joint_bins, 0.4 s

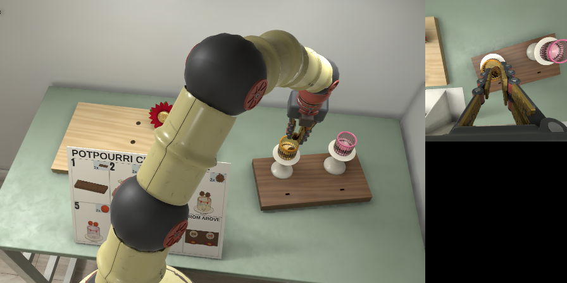R joints 37 28 6 98 9 40 140, 564 -362 219, 17 0 -99, -5 -100 -1, 18. Torso joints 251. Base. Camera -149 -169 1135, 59 3 -81, 8 -100 2

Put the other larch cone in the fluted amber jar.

129 130 130 128 129 125 127 23 128 128 128 128
